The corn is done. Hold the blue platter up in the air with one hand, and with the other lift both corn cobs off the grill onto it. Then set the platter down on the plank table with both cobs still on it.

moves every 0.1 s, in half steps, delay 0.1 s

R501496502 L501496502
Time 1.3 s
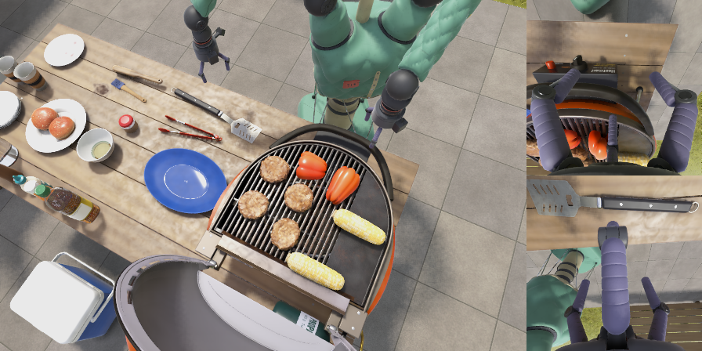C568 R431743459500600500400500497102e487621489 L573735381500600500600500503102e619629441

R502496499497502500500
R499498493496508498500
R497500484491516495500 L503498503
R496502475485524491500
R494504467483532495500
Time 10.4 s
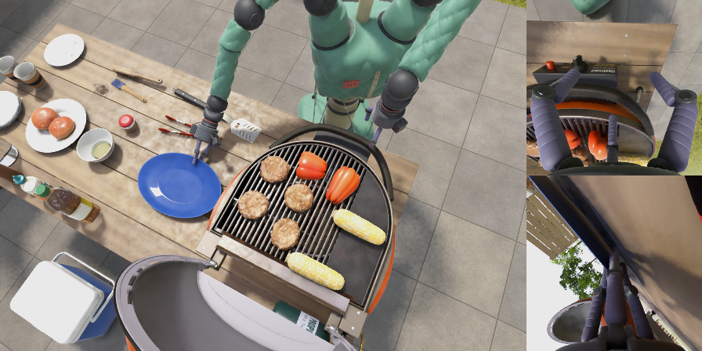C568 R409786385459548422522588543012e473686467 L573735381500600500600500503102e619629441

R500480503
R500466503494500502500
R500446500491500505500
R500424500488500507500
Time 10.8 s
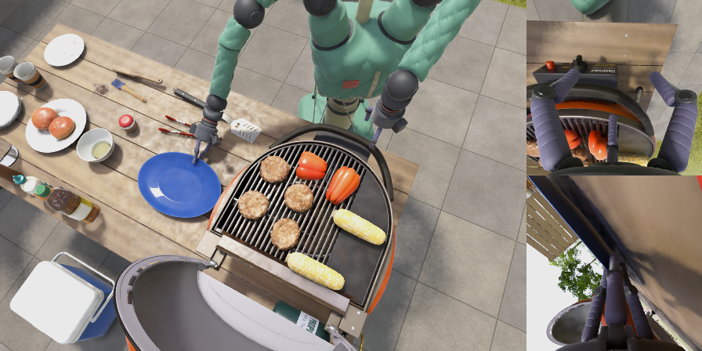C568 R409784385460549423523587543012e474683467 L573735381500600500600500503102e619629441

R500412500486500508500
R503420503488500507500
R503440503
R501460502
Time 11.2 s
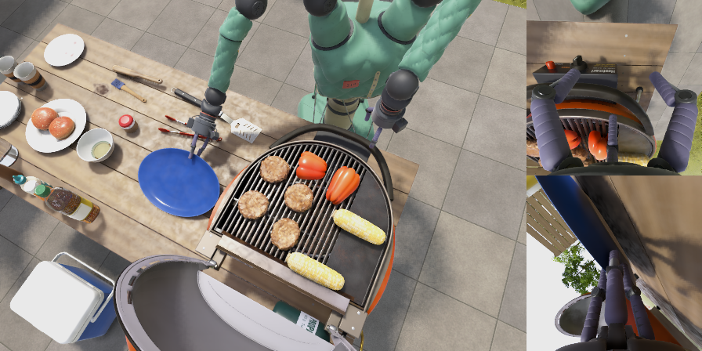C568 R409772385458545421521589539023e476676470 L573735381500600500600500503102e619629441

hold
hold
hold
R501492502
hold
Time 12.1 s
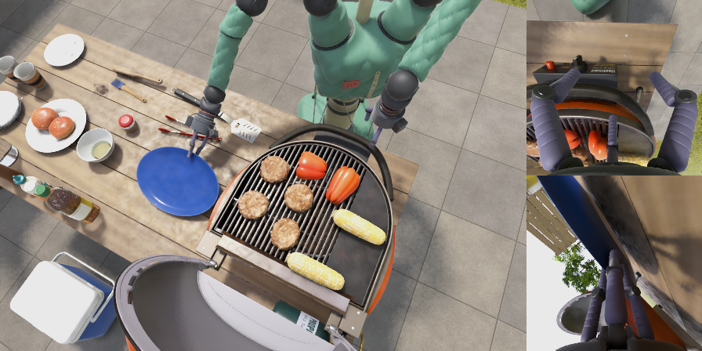C568 R409772385458545421521589539021e476677469 L573735381500600500600500503102e619629441

R501542504497500503500
R503548503
R504548502500500500500
R504542502
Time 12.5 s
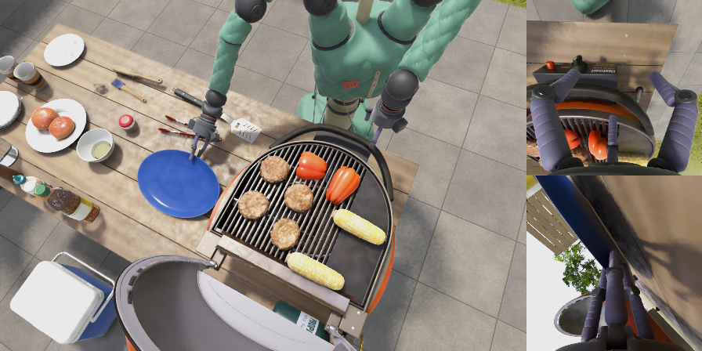C568 R409779385458545421521590539017e474683468 L573735381500600500600500503102e619629441

R503530503500500500500
hold
hold
hold
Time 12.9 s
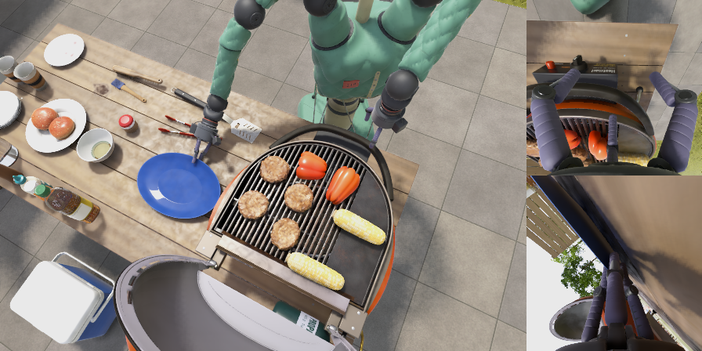C568 R409785385459546421522589541013e473686467 L573735381500600500600500503102e619629441

R501494502
hold
hold
R501494502500500500540
R501494502500500500540
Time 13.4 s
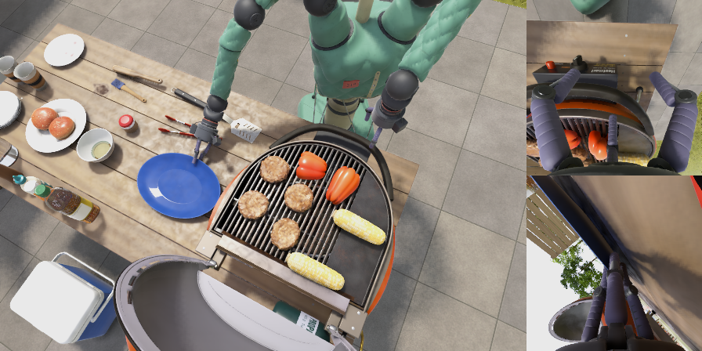C568 R409785385459547422522588541013e473686467 L573735381500600500600500503102e619629441

R501494502500500500540
R501492502498500501540
R503494503497500503540
R505498503498500501540
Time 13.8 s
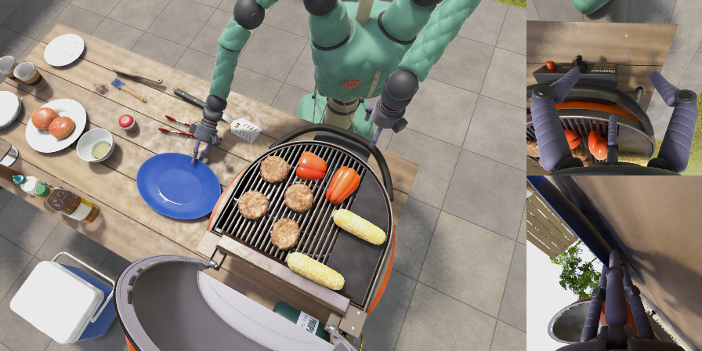C568 R409785385459548422522588542034e473686467 L573735381500600500600500503102e619629441

R504496502498500501540
R501496502500500500540
R503496503500500500538
hold
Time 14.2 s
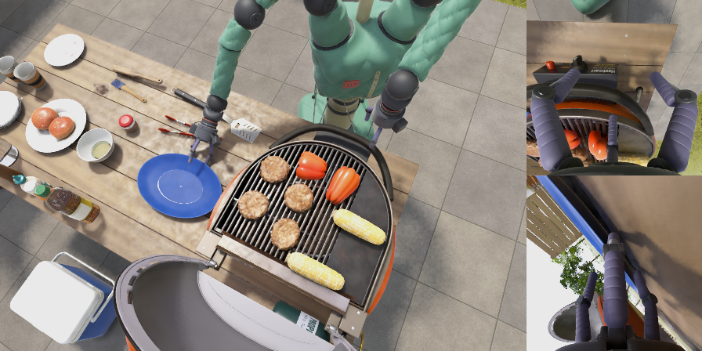C568 R409785385459547422522588542091e473686467 L573735381500600500600500503102e619629441

hold
hold
R499496498
R491496492500496500500
R482496487500494500500
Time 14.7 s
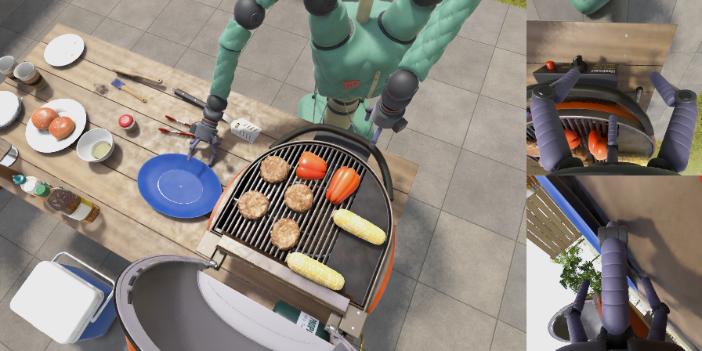C568 R409785385459547422522588542102e473686467 L573735381500600500600500503102e619629441

R473494483500492500500
R472496481500492500500
R473498483500492500500
R479498486
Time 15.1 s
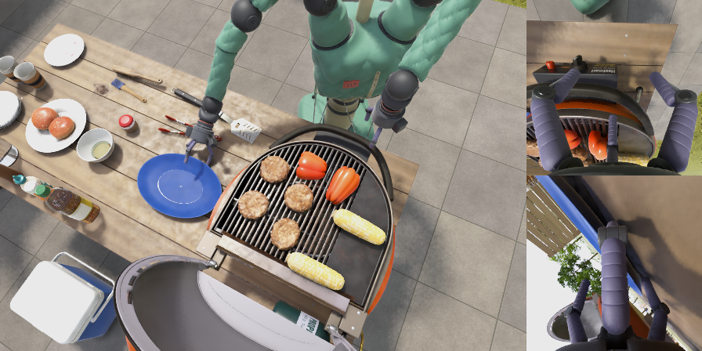C568 R405785382462547420520588543102e469688465 L573735381500600500600500503102e619629441

hold
hold
hold
hold
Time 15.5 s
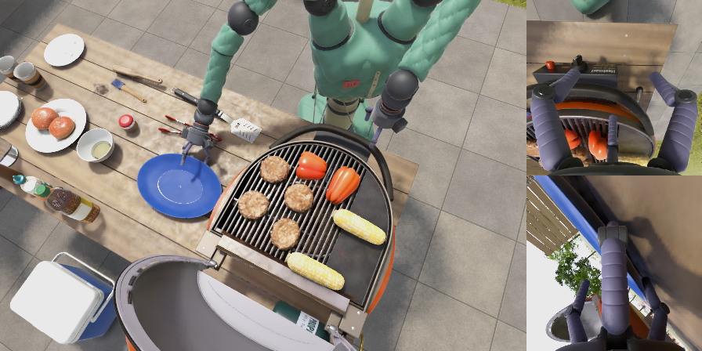C568 R403786380464547420519588543102e468689464 L573735381500600500600500503102e619629441

R498494501498500501460
R498494501498500501460
R501494502498500501460
R501494502
hold
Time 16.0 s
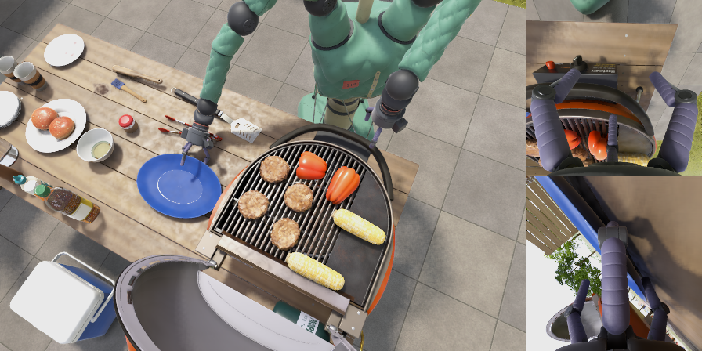C568 R402786380464547419519588543094e468689465 L573735381500600500600500503102e619629441

R501494502500500500460
R501494502500500500460
R503494500500500500460
R501494502500500500461
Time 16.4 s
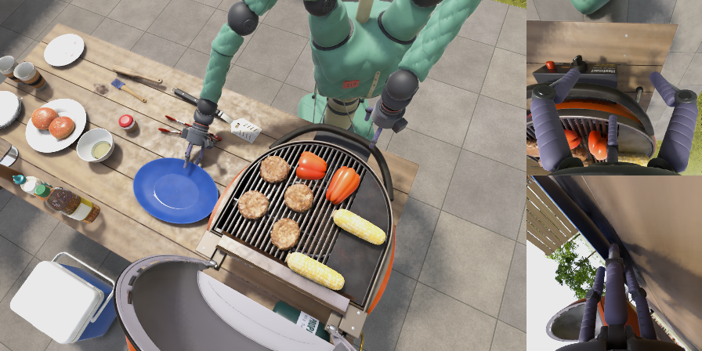C568 R402786380464547420519588543025e468689464 L573735381500600500600500503102e619629441

hold
hold
hold
R501488502
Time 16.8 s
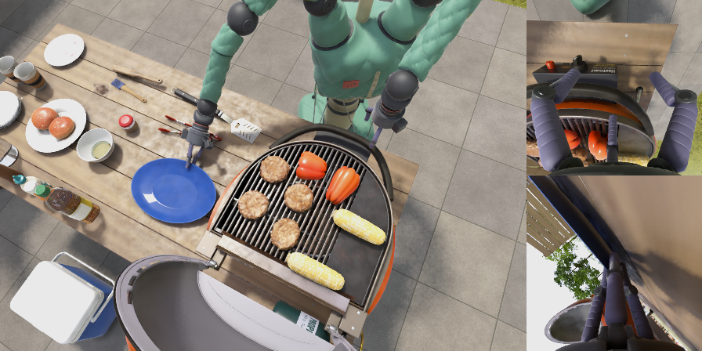C568 R402786380464549420520587544012e468688464 L573735381500600500600500503102e619629441

R501476502494500502500
R501458502493500503500
R500434500489500506500
R499414498488500507500
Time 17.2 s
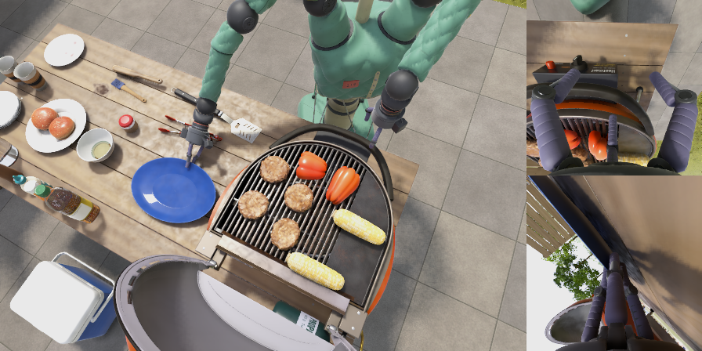C568 R402782380464549420520587544012e468685465 L573735381500600500600500503102e620629441

R501414502487500506500
R503426503487500506500
R501448502
hold
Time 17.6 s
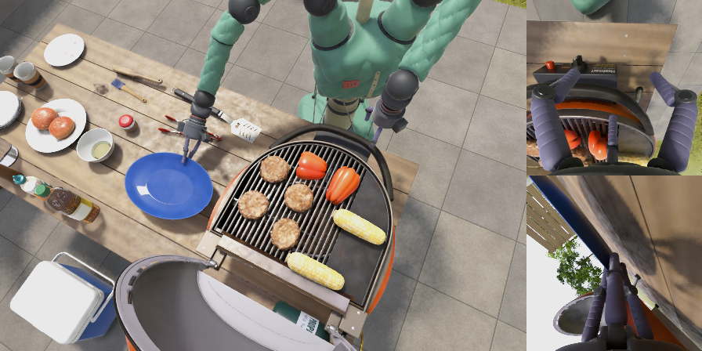C568 R402771380463545419519589541012e470678467 L573735381500600500600500503102e620629441

hold
hold
hold
R501490502491500505500
R503488503 L503496503498500501460
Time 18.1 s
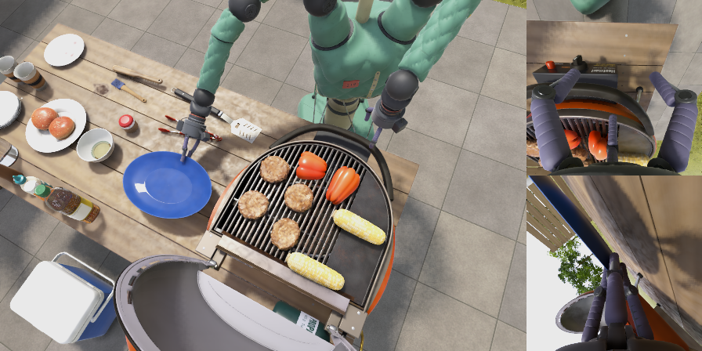C568 R402770380463544418519590540012e471678467 L573735381500600500600500503102e620629441

R502478506489498506500 L508494504498496504460
R505462509 L513490507499490508460
R507436515492498506500 L524484511500482516500
R511414520492498506500 L534478516499476521500
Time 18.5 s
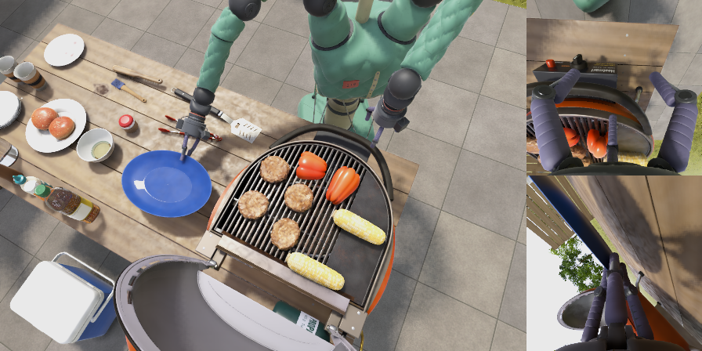C568 R403767381464543417517591539012e472675468 L574734382497600500600503507098e622628442

R511388527492496506500 L542474517498470527460
R514370530492496506500 L548470521497466531462
R516360536492494506500 L548468521496462534500
R522358537493494508500 L549468522496462534500
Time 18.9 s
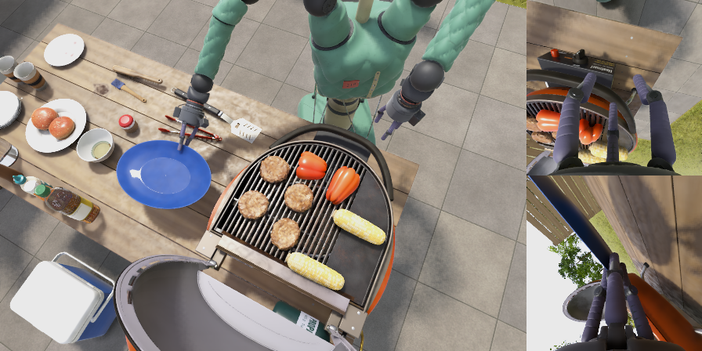C568 R405749385465541416515591539012e476662474 L581730384481598496595519524060e633623450

R533364541493494508500 L550468521498462532500
R542374543492492506500 L550468521498462532500
R556388547492492506500 L552468520498462532500
R568402550492490506500 L550468521496462534500
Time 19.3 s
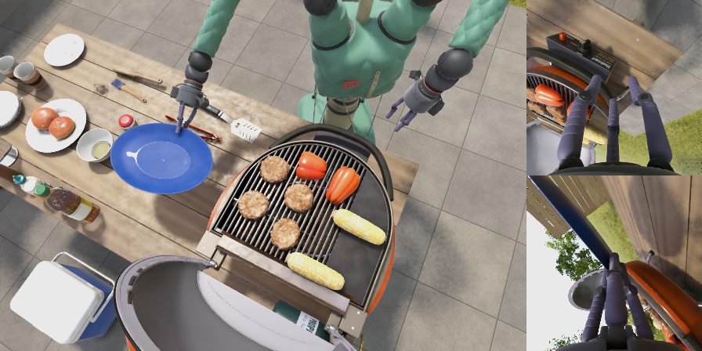C568 R410730392467540414511591539012e485648481 L589726387465593489583536542046e643620459

R583420556494488505500 L550468521496462534500
R596432559493486503500 L552466520496462534500
R610448563494484502500 L551466518497462531500
R621458564494484502500 L551466518497462531500
